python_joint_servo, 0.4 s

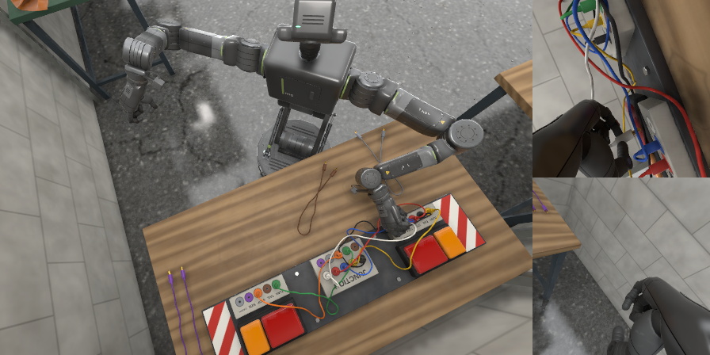R joints 131 87 -87 112 -102 95 -138, 422 -469 1042, 0 0 -100, 92 -38 0, 15, tips 17 26 107, 17 68 108, 6 43 74, -10 40 66, -22 39 59. L joints 113 78 -116 128 14 -104 29, 427 514 922, -11 93 -34, -99 -12 1, 1, tips 19 -36 106, 19 -58 107, 7 -45 62, -10 -44 56, -23 -42 50. Torso joints 186. Base. Camera 693 132 1781, -28 -15 -95, -38 93 -4
right.servo_j([2.280, 1.520, -1.521, 1.947, -1.788, 1.663, -2.404])
right.gripper.move(0.015)
right.move_thumb(0.017, 0.026, 0.107)
right.move_index(0.017, 0.068, 0.108)
right.move_middle(0.006, 0.043, 0.074)
right.move_ring(-0.010, 0.040, 0.066)
right.move_little(-0.022, 0.039, 0.059)
left.servo_j([1.969, 1.361, -2.033, 2.237, 0.250, -1.811, 0.507])
left.gripper.move(0.001)
left.move_thumb(0.019, -0.036, 0.106)
left.move_index(0.019, -0.058, 0.107)
left.move_middle(0.007, -0.045, 0.062)
left.move_ring(-0.010, -0.044, 0.056)
left.move_little(-0.023, -0.042, 0.050)
torso.move(0.186)
base.move(0.000, 0.000, 0.000)

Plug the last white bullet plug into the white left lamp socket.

right.servo_j([2.281, 1.520, -1.520, 1.947, -1.788, 1.664, -2.404])
right.move_thumb(0.017, 0.025, 0.107)
right.move_little(-0.021, 0.039, 0.059)
left.servo_j([1.987, 1.329, -2.121, 2.221, 0.227, -1.825, 0.520])
left.gripper.move(0.000)
left.move_thumb(0.020, -0.047, 0.100)
left.move_index(0.021, -0.045, 0.099)
left.move_little(-0.022, -0.042, 0.050)
